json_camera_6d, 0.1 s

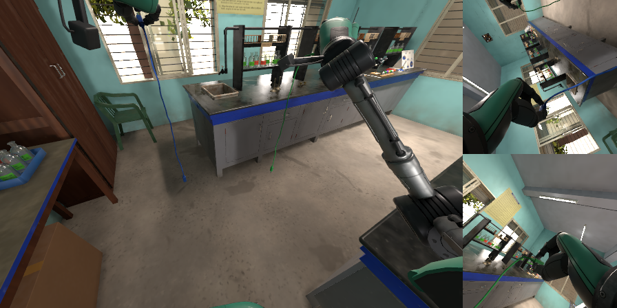R 249 -289 438, 27 -17 95, 10 -97 -21, 0, tips 16 36 124, 17 57 125, 7 45 63, -11 43 56, -22 42 51. L -207 -306 352, -44 -26 86, -88 29 -36, 1, tips 15 -35 124, 16 -58 125, 7 -45 64, -10 -42 57, -22 -42 52. Base. Head -8 38. Camera 558, 0 -77 -63
{"right": {"position": [0.249, -0.289, 0.438], "rotation": [-0.957, -0.148, 0.250, 0.097, -0.974, -0.205], "gripper": 0.000, "thumb": [0.016, 0.036, 0.124], "index": [0.017, 0.057, 0.125], "middle": [0.007, 0.045, 0.063], "ring": [-0.011, 0.043, 0.056], "little": [-0.022, 0.042, 0.051]}, "left": {"position": [-0.207, -0.306, 0.352], "rotation": [0.157, 0.920, 0.360, -0.885, 0.293, -0.362], "gripper": 0.001, "thumb": [0.015, -0.035, 0.124], "index": [0.016, -0.058, 0.125], "middle": [0.007, -0.045, 0.064], "ring": [-0.010, -0.042, 0.057], "little": [-0.022, -0.042, 0.052]}, "base": [0.000, 0.000, 0.000], "head": [-0.139, 0.662]}

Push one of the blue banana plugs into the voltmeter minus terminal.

{"right": {"position": [0.249, -0.289, 0.438], "rotation": [-0.957, -0.148, 0.250, 0.097, -0.974, -0.206], "gripper": 0.000, "thumb": [0.018, 0.051, 0.118], "index": [0.018, 0.043, 0.120], "middle": [0.007, 0.045, 0.063], "ring": [-0.010, 0.043, 0.056], "little": [-0.021, 0.041, 0.052]}, "left": {"position": [-0.207, -0.306, 0.352], "rotation": [0.157, 0.920, 0.360, -0.885, 0.293, -0.362], "gripper": 0.000, "thumb": [0.016, -0.042, 0.122], "index": [0.017, -0.051, 0.123], "middle": [0.007, -0.045, 0.063], "ring": [-0.010, -0.042, 0.057], "little": [-0.021, -0.041, 0.051]}, "base": [0.004, 0.000, 0.000], "head": [-0.138, 0.662]}
